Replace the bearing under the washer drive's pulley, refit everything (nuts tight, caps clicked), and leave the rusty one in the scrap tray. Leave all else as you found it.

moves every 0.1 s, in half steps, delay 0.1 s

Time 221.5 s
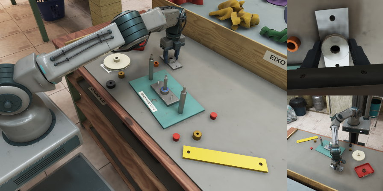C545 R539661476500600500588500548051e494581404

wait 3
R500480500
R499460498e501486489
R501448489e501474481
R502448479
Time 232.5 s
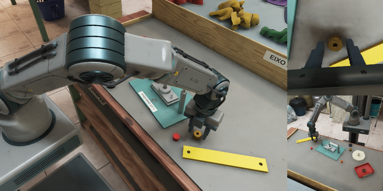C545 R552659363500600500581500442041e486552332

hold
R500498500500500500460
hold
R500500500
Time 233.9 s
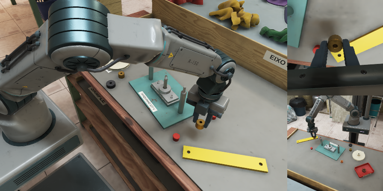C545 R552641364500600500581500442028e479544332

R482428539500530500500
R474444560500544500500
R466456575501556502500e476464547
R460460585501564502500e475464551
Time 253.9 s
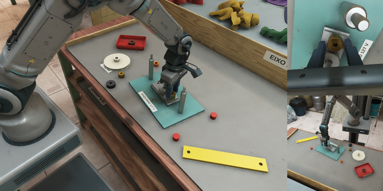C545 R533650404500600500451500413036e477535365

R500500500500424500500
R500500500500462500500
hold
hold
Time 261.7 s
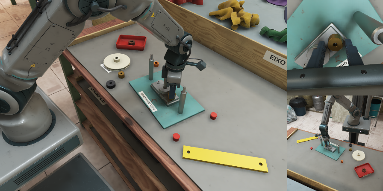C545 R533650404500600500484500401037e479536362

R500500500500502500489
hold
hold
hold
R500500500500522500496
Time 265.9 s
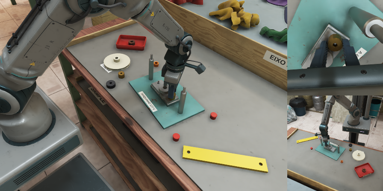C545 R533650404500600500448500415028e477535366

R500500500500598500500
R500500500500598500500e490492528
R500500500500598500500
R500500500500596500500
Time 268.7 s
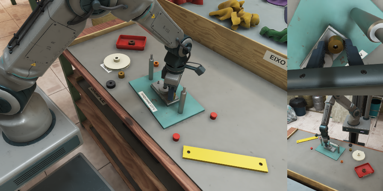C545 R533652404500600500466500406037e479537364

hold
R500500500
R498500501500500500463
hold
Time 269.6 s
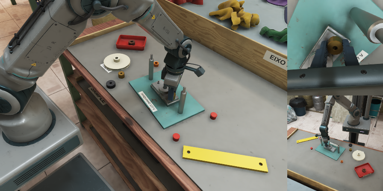C545 R533653404500600500461500408027e479537365

R500500500500602500500
R500500500500602500500
R500500500500568500500
R502500499502532499500
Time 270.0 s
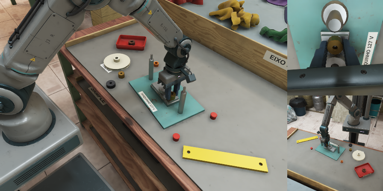C545 R533653404500600499414499450029e477535371

hold
hold
R500500500500526500500e498498501
R500500500500542500500
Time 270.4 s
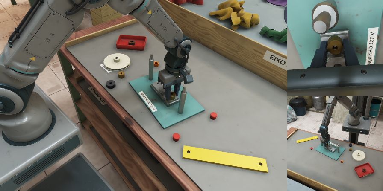C545 R533653404500600500409500459028e477535372

R500500500502534499500
hold
hold
R499500498499524498500
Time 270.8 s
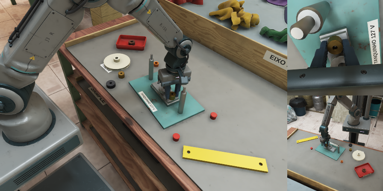C545 R533653404500600500404500472027e476535373

R499500498500540500500
R500500500500532500500
hold
hold
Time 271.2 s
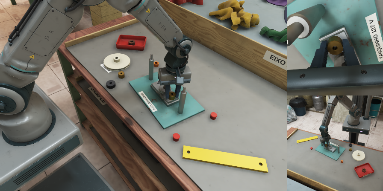C545 R533653404500600500401500488027e476534375

hold
hold
R500500500500508500510
R500500500500508500506
hold
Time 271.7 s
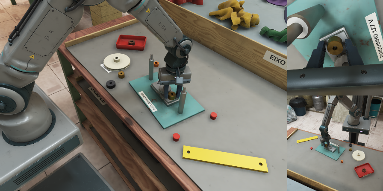C545 R533653404500600500401500490037e476534375

hold
R500488500
R500468500
R500442500
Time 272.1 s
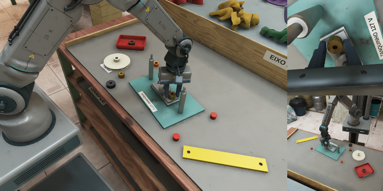C545 R533650404500600500400500492033e474533375

R500418500
R498410501500498500500
R495416504e463470486
R483438513500494500508
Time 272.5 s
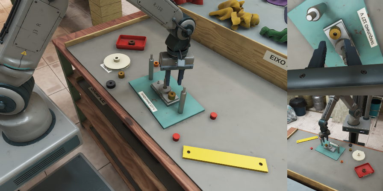C545 R532634404500600500400500491033e468528373

R466462527500488500500
R448488542500482500500
R440510551500478500500
R433526555500476500500
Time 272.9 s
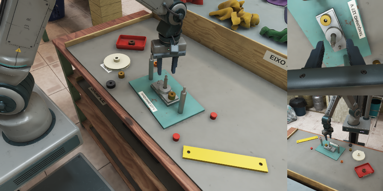C545 R523628412500600500402500479041e459522374

R424534562500474500500
R419534566500472500500e490498522
R419534566500472500500
R421534563501472502500
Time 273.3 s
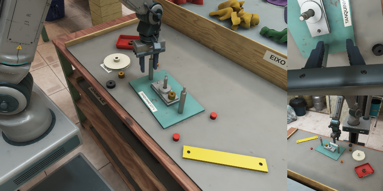C545 R508635424501600500407501462041e457521378

R421534565501472502500
R421534565500472500500
R421534563500472500500
R429530556500476500500e501512533
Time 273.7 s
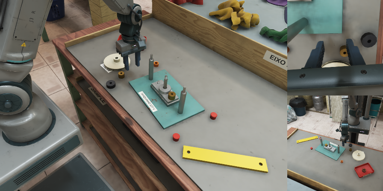C545 R491642438500600500417500444041e455522385

R443528546500480500500
R462526532500486500500
R477530519501492502500
R490526507501496502500
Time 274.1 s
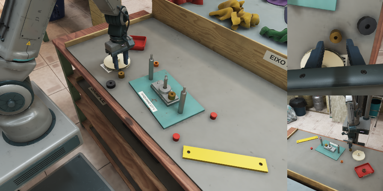C545 R480648447500600499426500433041e455524392

R497512503
R498502501
hold
hold
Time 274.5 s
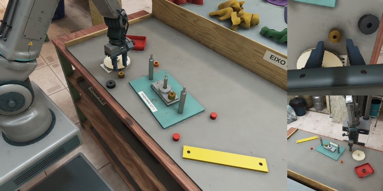C545 R479651448500600500426500432041e457526394

hold
R502514499
R503528497
R504532499
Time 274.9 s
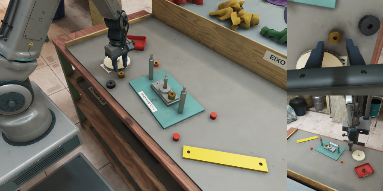C545 R480654447500600500426500432041e458527396

R502526499
R500522500
R500518500
hold
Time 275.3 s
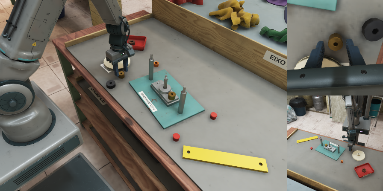C545 R480659447500600500426499432041e460530398

R500502500
hold
R500500500500500500460
hold
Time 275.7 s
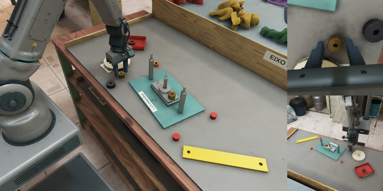C545 R480659447500600500426500432035e460530399

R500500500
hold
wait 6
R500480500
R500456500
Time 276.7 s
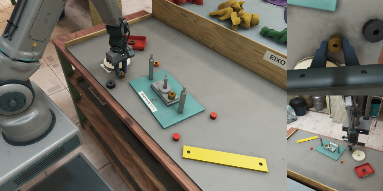C545 R480659447500600500426499432028e460530399

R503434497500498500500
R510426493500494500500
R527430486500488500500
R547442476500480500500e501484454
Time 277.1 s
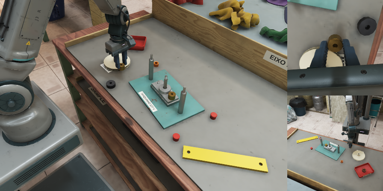C545 R481645446500600500428500430029e455524392

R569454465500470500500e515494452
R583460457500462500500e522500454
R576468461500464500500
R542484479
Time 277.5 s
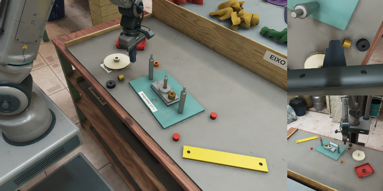C545 R496635439500600500446500416000e457522382

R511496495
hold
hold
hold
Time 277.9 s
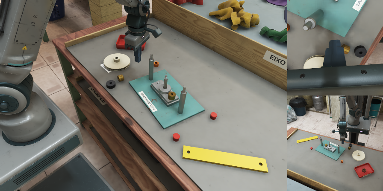C545 R499634437500600500451500413000e458523380

hold
R490508503504486493540
R480518504508470483500
R470526505510458476500
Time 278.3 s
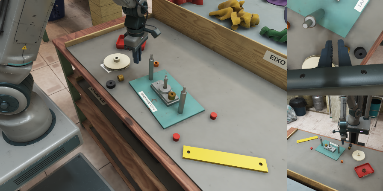C545 R498635437503600502457503410025e457522380

R467530508509450472500
R467534508507448469500
R467532508505450467500
R470524505503460474500
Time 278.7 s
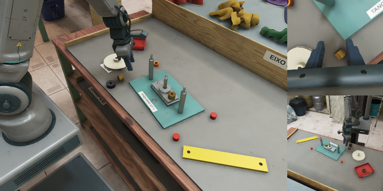C545 R491643439524596514499515401040e448518383

R478516504501472481500
R486512502499480484500
R487512504498482486500e468498532
R486512502498482486500e468500532
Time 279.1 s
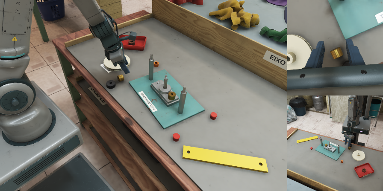C545 R487646440533593519517514402040e441517389

R487512500498482486500e475502528
R485512500498482486500e492502517
R487512500498484486500e511504503
R490510503498484486500e522506496
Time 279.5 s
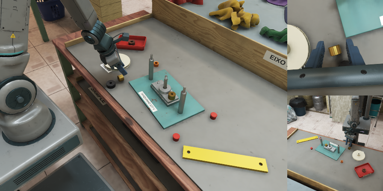C545 R484649440540589523532510406040e438518394

R490510503498484486500e526508495
R488510503498484486500e527508498
R485512505497480484500
R483514505497480482500
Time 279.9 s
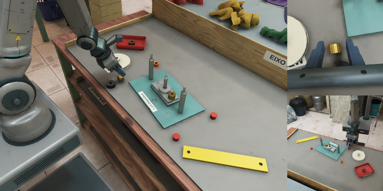C545 R482650441546585526543505410040e442519394

R488508503498486486500
R496502501
hold
hold
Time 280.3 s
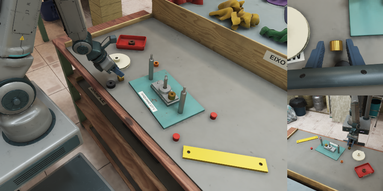C545 R480652441550582529551500414040e445521396

R500516500
R500528500500502500500
R500534500e542526515
R500528500e542526508
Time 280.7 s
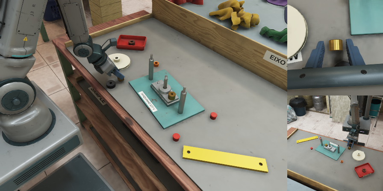C545 R480656441550582529550500413040e448523398

R501522498e537522506
R500518500e528516504
Re518510503
hold
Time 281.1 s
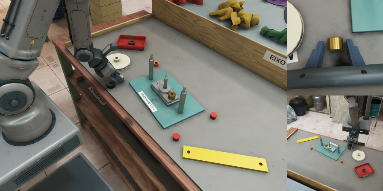C545 R480660441550582529550500413040e456528400

R500500500
hold
R500500500500500500460
hold
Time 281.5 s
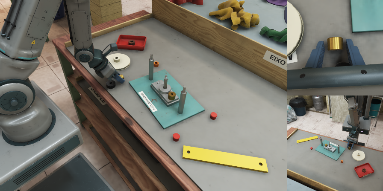C545 R480661441550582529550500413031e457528400

hold
hold
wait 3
Re513504488
Re523506481
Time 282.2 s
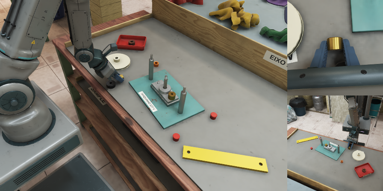C545 R480661441550582529550500413028e456528400

R502496499e519502480
R502480499501500502500e494486479
R500468500497500505500e468468476
R500470500487496514500
